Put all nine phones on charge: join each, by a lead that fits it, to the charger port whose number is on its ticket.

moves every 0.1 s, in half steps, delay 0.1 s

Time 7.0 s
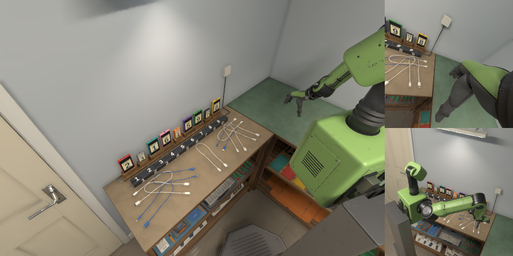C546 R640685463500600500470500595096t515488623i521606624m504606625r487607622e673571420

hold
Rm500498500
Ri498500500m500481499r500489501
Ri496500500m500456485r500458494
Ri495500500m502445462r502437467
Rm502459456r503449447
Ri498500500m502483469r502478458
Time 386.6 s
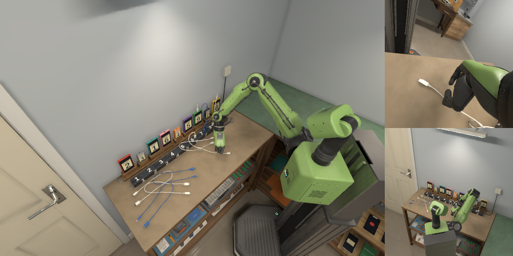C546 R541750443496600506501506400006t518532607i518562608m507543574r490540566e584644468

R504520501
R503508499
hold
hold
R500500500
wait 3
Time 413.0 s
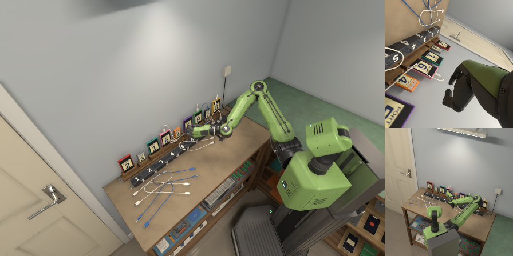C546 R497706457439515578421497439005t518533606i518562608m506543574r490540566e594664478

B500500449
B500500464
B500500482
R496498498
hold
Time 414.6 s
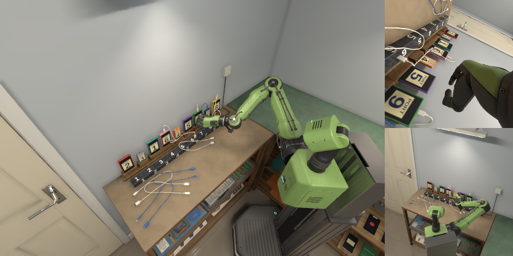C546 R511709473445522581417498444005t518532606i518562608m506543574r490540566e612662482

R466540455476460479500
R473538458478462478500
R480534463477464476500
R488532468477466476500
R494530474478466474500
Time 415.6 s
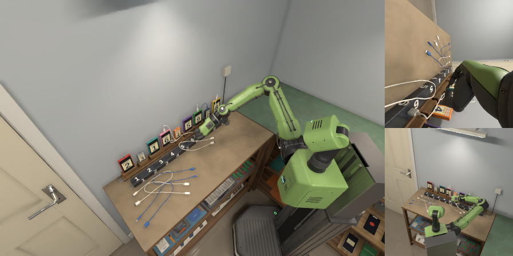C546 R505728455434571523462495408005t518532606i518562608m506543574r490540566e608659480

R535520500482474466500
R540518504486474464500
R544520511490472459500
R545522518497472455500
R538528524507470452500
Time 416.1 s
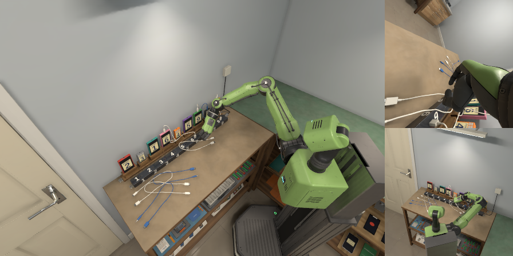C546 R516734456458591500483492402005t518532606i518562608m506543574r490540566e602658478

R523538528518468452500
R500556523529468455500
R480572517535468461500
R476574507529472474500
R484562500517480485500
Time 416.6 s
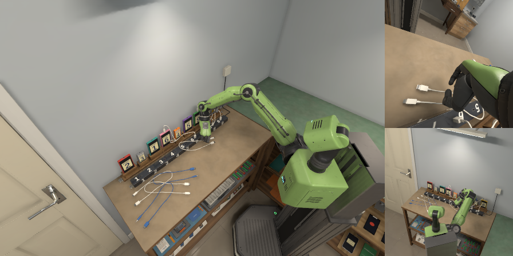C546 R519749462494599514513515402005t518532606i518562608m506543574r490540566e571658461

R496536500509490495500
hold
hold
R499500498
hold
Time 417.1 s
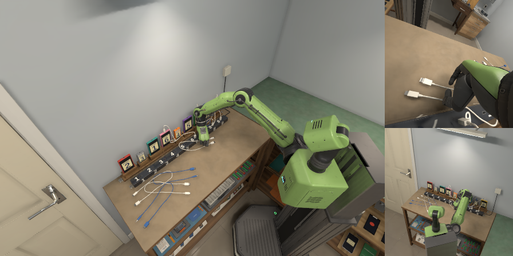C546 R518754463496598517518518403005t518532606i518562608m506543574r490540566e567661458

hold
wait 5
R520514502491484496500
R538528505485472495500
R539534507485478495500
R527528507492492498500
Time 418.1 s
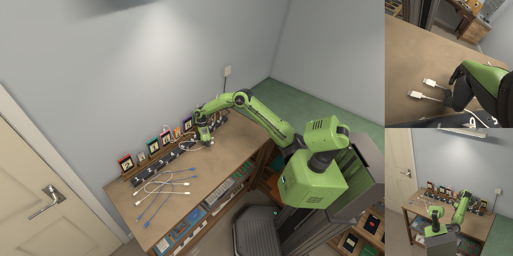C546 R523757463496599510529511405005t518532606i518562608m506543574r490540566e567665461

R516520504
R508516502
R503512501
R502508499t500504500i500496500
Rt500505500i500495500
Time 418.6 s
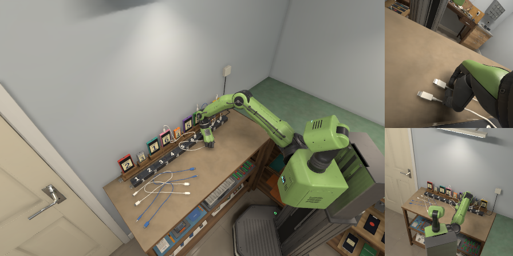C546 R526762464497600508531508405005t518532606i518562608m506543574r490540566e567667462

R500502500
R498502501i500495500
Ri501495500
hold
Rt500502500i501495500
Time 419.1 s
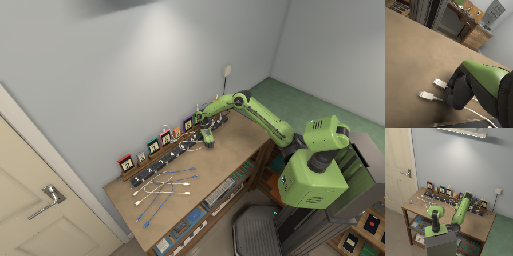C546 R526762464497600508531509405000t518538606i519555608m506543574r490540566e567667462

Ri500496500
Rt500501500i499500500
Rt500505497i500496497m500500499r500500499
Rt500506497i501495497m500500497r500500498
Ri501494497r500500497
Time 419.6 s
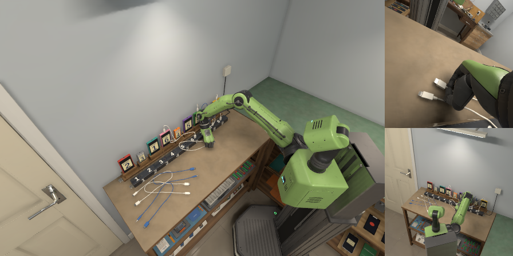C546 R526762464497600508531509405000t518538606i519553608m506543574r490540566e567667462

R500500500t500507497i501493497m500500497
R500494500t501507496m500500498r500501498
R500486500497500499500t501508496i502492496m500500498
R500476500496500500500t501509495i502491495m500500498r500500498
R500466500495502499500
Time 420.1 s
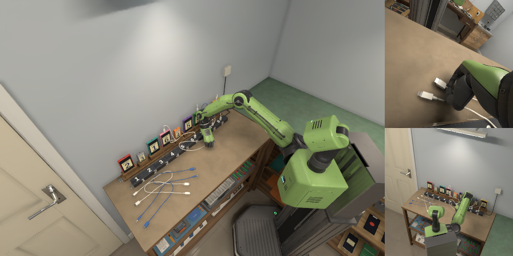C546 R526761464497600508531508405000t518538607i520552608m506544570r490541562e568666462

R500462500495502499500t501511494i499490494r500500499
R500464500
R500478500496500498500t502512493i502489493m500500499r500501499
R502492499499500498500
Rt502514492i501488492
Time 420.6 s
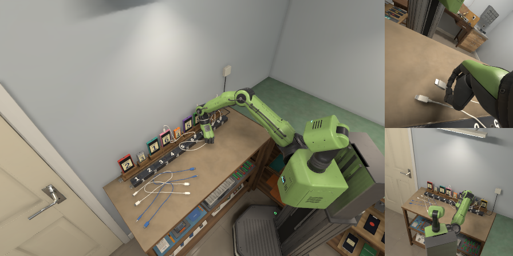C546 R526753464498600504530504405000t517538607i520551608m506544568r490542560e570663463

R500500500i502487491m500500499r500500499
Rt503515491
Ri503486490m500501499
Rt503516490m500501499
Rt503517489i503485489r500500499
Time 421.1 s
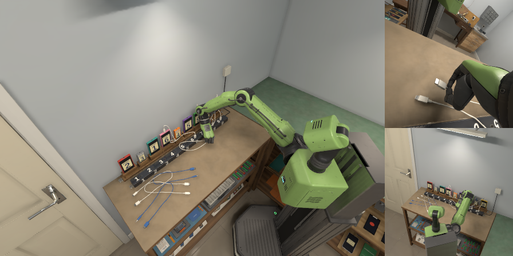C546 R526753464498600504530504405000t517539607i519551608m507544567r490542559e570664463

Rm500500499
R501494497t503515491i503487491m500500497r500501498
R503472494496504500500t502512493i502490493r500501498
R507444489492508502500r500501498
R513412483486510504500
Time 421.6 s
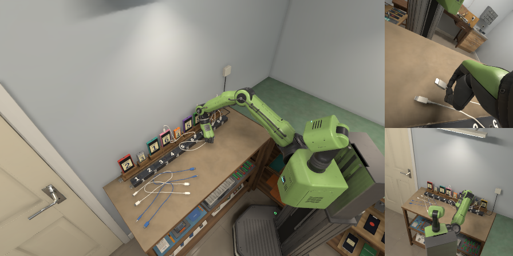C546 R526751463498600503529503404000t516539607i519552608m507545564r490543557e571662463

R518388480482510506500
R519378477482508506500
R521378476484508509500t503514491i503488491m500501499
R523380475487506510500t503516490i503486490
R524380474489504513500t504518488i504484488
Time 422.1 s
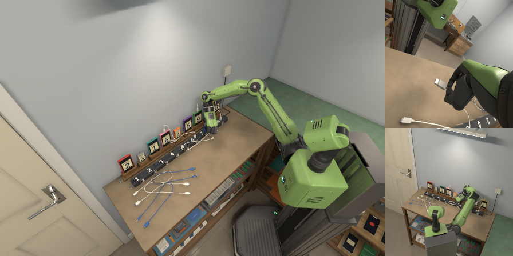C546 R530721457491599489521491403000t516539607i519552608m507545563r490543556e591648467

R524378474493502516500t504520486i504483486
R526378473497504518500t504521485i504481485
R525378471500504523500t505522484i505480484
R525382471504506526500
R523382472507508531500
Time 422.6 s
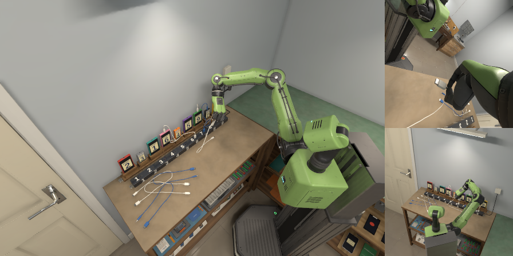C546 R535692451476596486520491402000t517539607i519551608m507545562r490543556e607640467

R523382472510510533500
R523380472511512538500
R524380477512516540500
R522382482507522540500
R522384490503524540500
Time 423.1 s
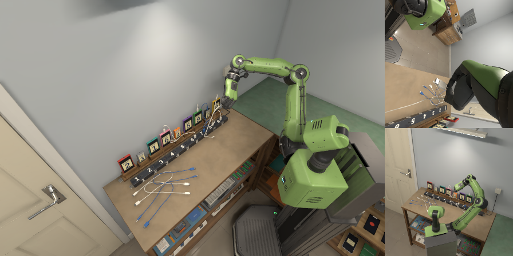C546 R539661444448585498511504401000t517539607i519551608m507545562r490543556e628631460

R528390497498526536500
R537398504491524528500
R550422506483520515500
R558454508474514499500
R560496511466506478500
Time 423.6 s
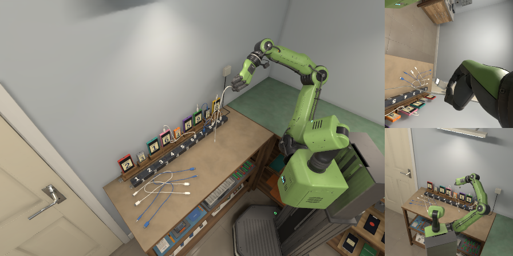C546 R547634444428569509488500401000t517539607i519551608m507545562r490543556e645630455

R550526515463500464500
R531538514468498465500
R516534511476496475500
R508520505486498485500
hold
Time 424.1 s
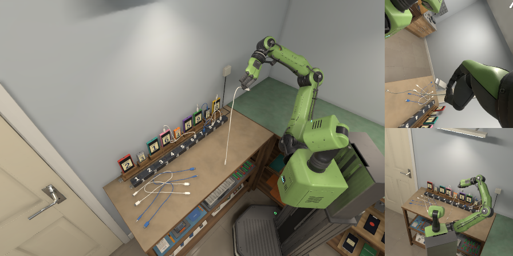C546 R559638446445583489483477404000t517539607i519551608m507545562r490543556e646639464

hold
hold
hold
hold
hold
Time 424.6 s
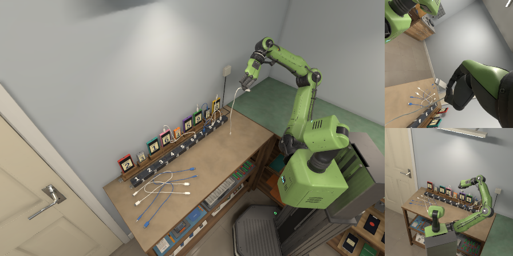C546 R559639446448584487483475405000t517539607i519551608m507545562r490543556e646640465

R497500499
hold
hold
hold
hold
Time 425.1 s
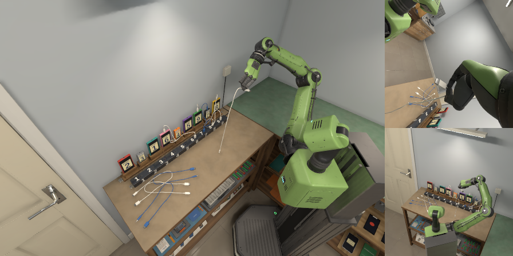C546 R559639446448584487483475405000t517539607i519551608m507545562r490543556e645639465

hold
hold
hold
B500500503
B500500514
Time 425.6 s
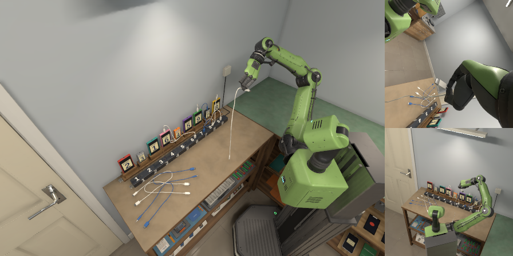C546 R559639446448584487483475405000t517539607i519551608m507545562r490543556e645639465

B500500532
B500500548
R496502497 B500500552
B500500544
B500500526
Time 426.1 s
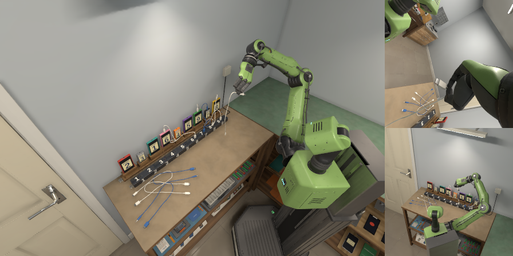C546 R549640437450584481494475403000t517539607i519551608m507545562r490543556e634639465

hold
hold
R503498501
hold
hold
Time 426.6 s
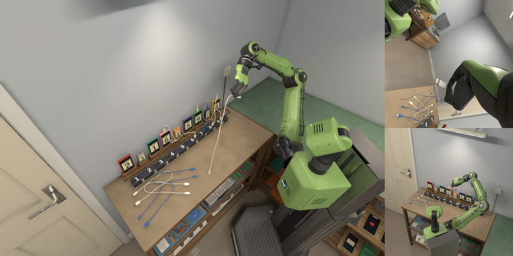C546 R546639433450584479499475403000t517539607i519551608m507545562r490543556e629640465

hold
hold
hold
hold
hold
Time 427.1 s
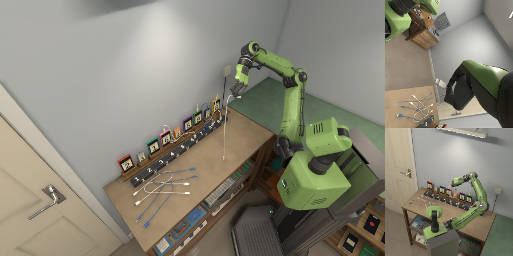C546 R546639433450584479498475403000t517539607i519551608m507545562r490543556e629640465

hold
hold
hold
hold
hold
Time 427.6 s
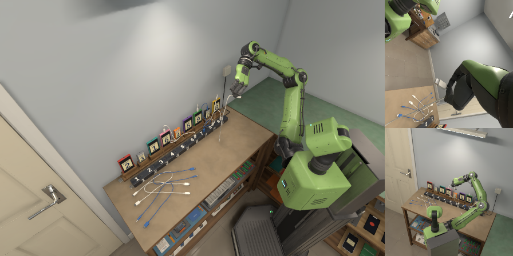C546 R546639433450584479498475403000t517539607i519551608m507545562r490543556e629640465

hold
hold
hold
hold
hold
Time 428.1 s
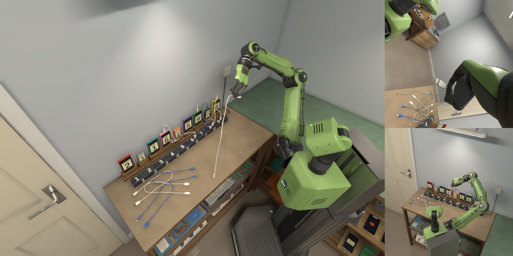C546 R546639433450584479498475403000t517539607i519551608m507545562r490543556e629640465

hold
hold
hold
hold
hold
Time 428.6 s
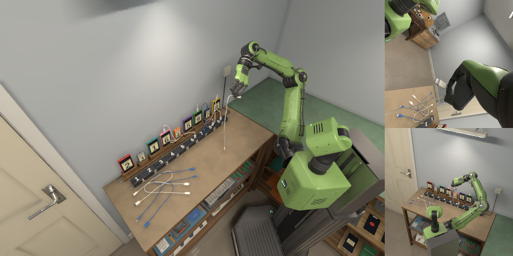C546 R546639433450584479498475403000t517539607i519551608m507545562r490543556e629640465

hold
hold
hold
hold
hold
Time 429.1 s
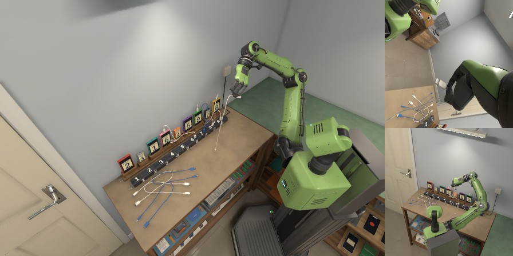C546 R546639433450584479498475403000t517539607i519551608m507545562r490543556e629640465

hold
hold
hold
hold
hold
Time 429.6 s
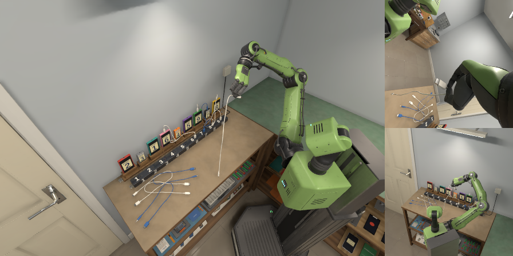C546 R546639433450584479498475403000t517539607i519551608m507545562r490543556e629640465

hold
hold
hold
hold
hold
